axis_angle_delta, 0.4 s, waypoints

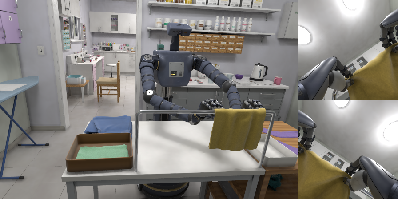R 755 -60 307, 99 -4 10, -9 9 99, 4, tips 16 36 123, 21 55 125, 4 56 125, -12 54 121, -28 52 110. L 787 110 308, 94 -31 11, 13 5 -99, 3, tips 15 -33 125, 22 -50 125, 4 -53 126, -13 -54 121, -27 -49 110. Base. Camera 1444 -625 614, -91 28 -31, 29 96 4

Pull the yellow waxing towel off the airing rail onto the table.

right position: -0.2 0.0 -0.2; rotation: 0.23 0.97 -0.04 0.1; gripper: 0.0; thumb: 0.0 1.1 -0.3; index: 0.0 -0.9 -0.3; middle: 0.0 -0.5 -0.2; ring: 0.0 -0.1 0.0; little: 0.0 0.0 0.0
left position: -0.1 0.1 -0.3; rotation: -0.08 1.00 -0.05 0.5; gripper: 0.0; thumb: 0.1 -1.7 -0.5; index: -0.1 0.6 -0.3; middle: 0.0 0.7 -0.3; ring: 0.0 0.0 0.0; little: 0.0 0.0 0.0
base: 0.0 0.0 0.0
